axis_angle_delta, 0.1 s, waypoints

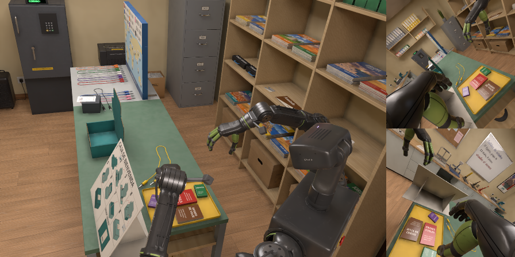R 444 -148 1167, 16 17 -97, 70 67 24, 71, tips 15 3 125, 21 89 125, 4 90 125, -12 89 121, -27 88 109. L 428 160 1174, 17 -19 -97, -69 68 -25, 75, tips 15 -2 124, 21 -92 126, 4 -92 125, -13 -92 122, -27 -92 108. Base. Camera -80 778 1899, 50 -69 -52, -78 -62 7

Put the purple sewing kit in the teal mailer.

right position: 6.3 4.9 -5.3; rotation: -0.49 0.49 -0.72 3.9; gripper: 6.3; thumb: 0.0 0.4 0.0; index: 0.0 -0.3 0.0; middle: 0.0 -0.4 0.0; ring: 0.0 -0.3 0.0; little: 0.0 0.0 0.0
left position: 0.2 0.1 -0.1; rotation: -0.64 -0.32 0.70 0.4; gripper: 7.5; thumb: 0.0 -0.1 0.0; index: 0.0 -0.1 0.0; middle: 0.0 0.0 0.1; ring: 0.0 0.0 0.0; little: 0.0 -0.1 0.0
base: 0.0 0.0 0.0
